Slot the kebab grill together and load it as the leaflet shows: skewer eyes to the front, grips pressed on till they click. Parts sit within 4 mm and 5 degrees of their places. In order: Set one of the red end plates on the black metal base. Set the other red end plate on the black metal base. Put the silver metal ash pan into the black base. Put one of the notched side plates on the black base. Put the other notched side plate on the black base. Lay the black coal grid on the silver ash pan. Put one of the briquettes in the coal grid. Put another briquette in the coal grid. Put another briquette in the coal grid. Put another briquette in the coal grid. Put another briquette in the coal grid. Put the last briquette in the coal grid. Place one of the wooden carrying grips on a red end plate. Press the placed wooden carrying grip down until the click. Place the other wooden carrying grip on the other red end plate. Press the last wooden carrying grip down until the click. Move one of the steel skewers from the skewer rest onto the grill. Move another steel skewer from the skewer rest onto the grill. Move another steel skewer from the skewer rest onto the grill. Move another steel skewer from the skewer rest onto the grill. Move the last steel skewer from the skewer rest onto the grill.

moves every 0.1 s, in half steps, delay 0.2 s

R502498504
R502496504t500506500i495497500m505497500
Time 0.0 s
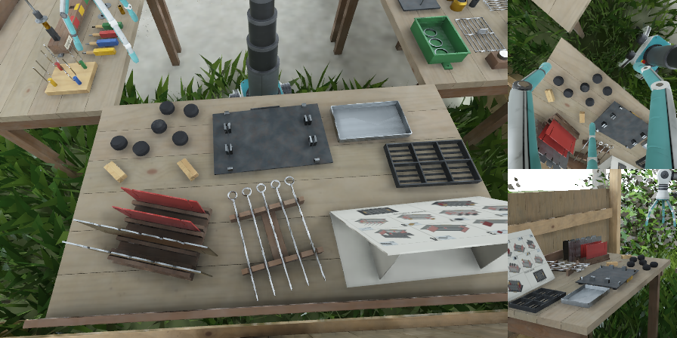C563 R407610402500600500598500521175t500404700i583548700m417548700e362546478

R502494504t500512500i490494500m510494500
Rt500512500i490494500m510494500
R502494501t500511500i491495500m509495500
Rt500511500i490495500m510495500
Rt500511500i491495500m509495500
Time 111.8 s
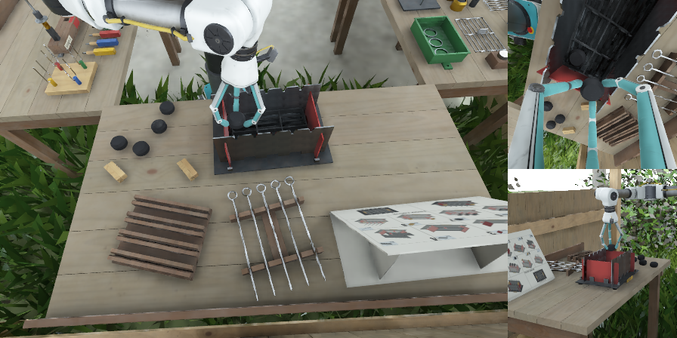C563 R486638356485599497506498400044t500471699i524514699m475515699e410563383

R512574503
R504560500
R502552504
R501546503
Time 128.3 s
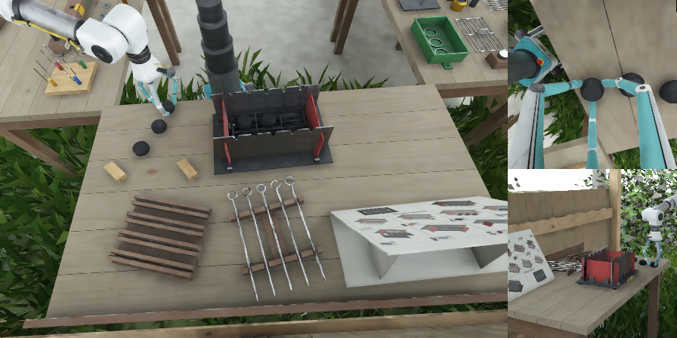C563 R420671397500600500426500433044t500472699i524514699m475515699e338571417

R522402499
R544384493501500498500e511470481
R564378489502502497500
R588384485
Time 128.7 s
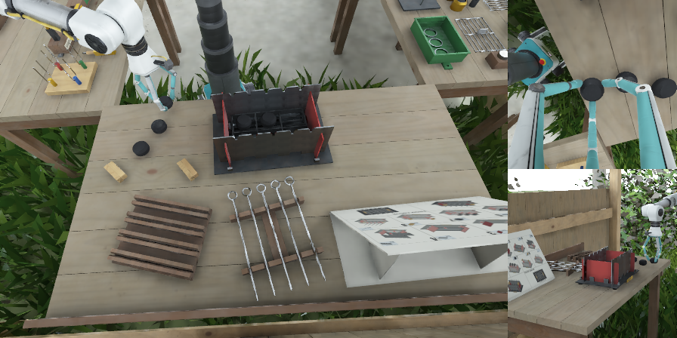C563 R421662397500600500426500433044t500472699i524514699m475515699e337569417

R604392480502504497500
R617406478502504497500
R625416476503504495500
R633426476501504494500
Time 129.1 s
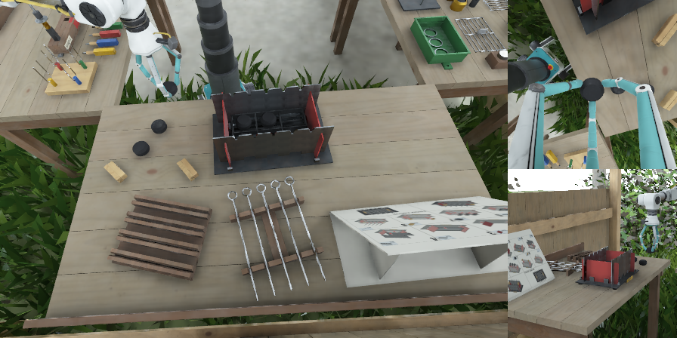C563 R432644394502600501425502434044t500472699i524514699m475515699e344565409

R638434475501504494500
R641442474501504494500e619488436
R643448473501504494500e620486443
R643454473501504494500e624486450
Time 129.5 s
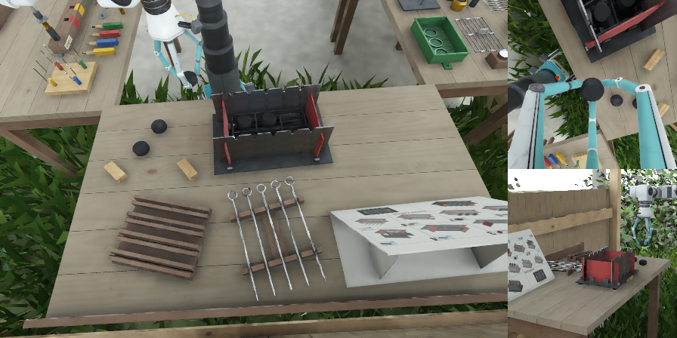C563 R452632390505600502424505436044t500472699i524514699m475515699e361564396

R645460474501506494500e625488457
R646468472501506494500
R646474472500506493500
R648484473500504493500
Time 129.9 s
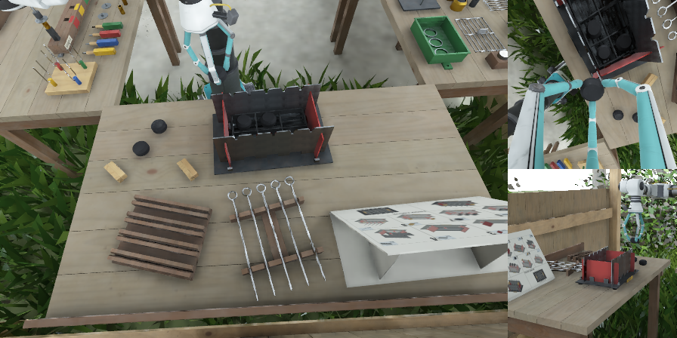C563 R475625386507600503422508437044t500472699i524514699m475515699e382562387

R648498473501504491500i482491495
R645518474
R636538473500504493500
R620562478500504493500
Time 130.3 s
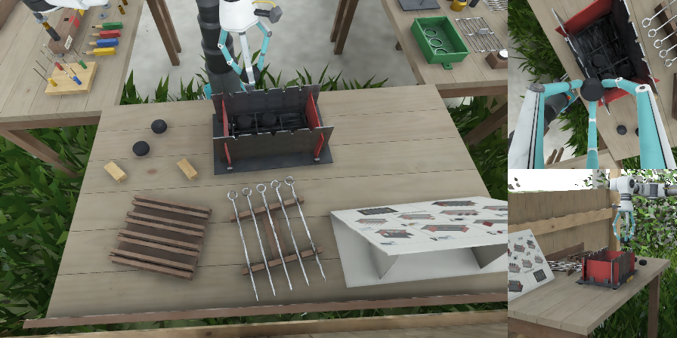C563 R498622381510599504421511440044t500472699i524514699m475515699e403561383

R602584481
R575606486
R553618492499502497500
R533612496
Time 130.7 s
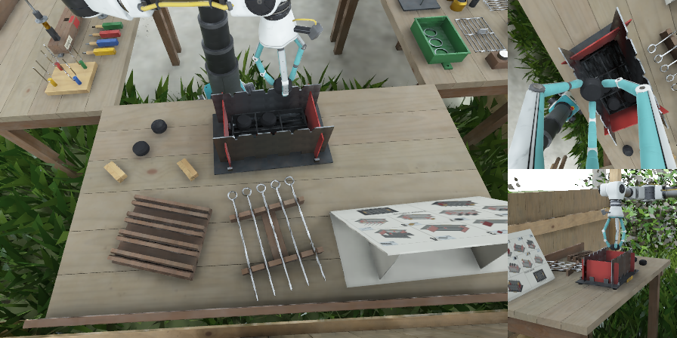C563 R518630377514599505420514441044t500472699i524514699m475515699e420565384

R519598500
R508578502
R503562502
R501552503
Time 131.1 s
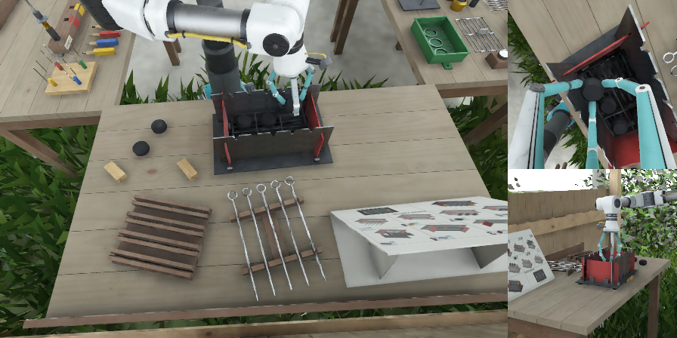C563 R525648376514599505420515442044t500472699i524514699m475515699e427574386

R501544503
R501532503
R501516503498500499500
hold
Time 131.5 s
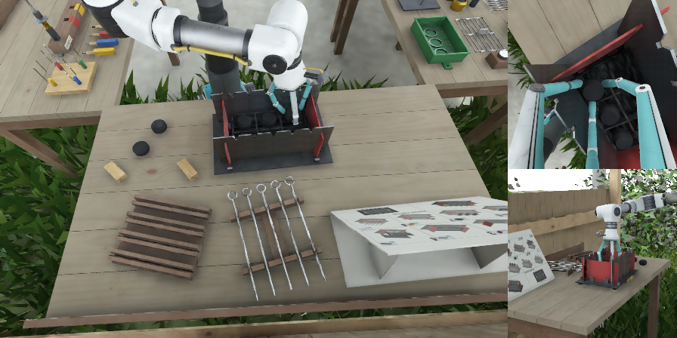C563 R526658375515599505420515442044t500472699i524514699m475515699e427579388

hold
hold
R501498503t500506499i491496498m509495498
R501496503t500501500i500500501m500500501
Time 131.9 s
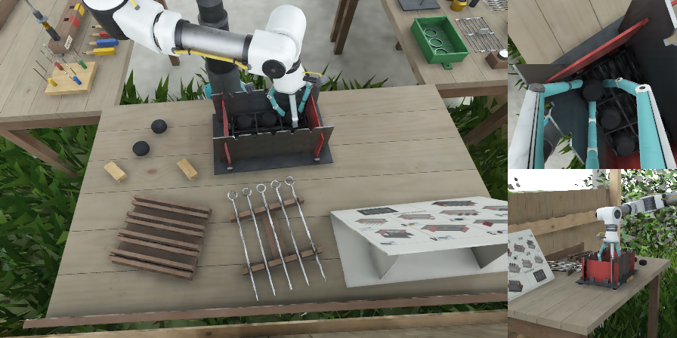C563 R526660375515599504420515442044t500472699i524514699m475515699e427580388

Rt500499500i501500500m499500500
R501494503t500498500i501501500m499501500
R501494503i502501499m499501499
R501488503t500498500i502502500m498501500
R501474503i504502500
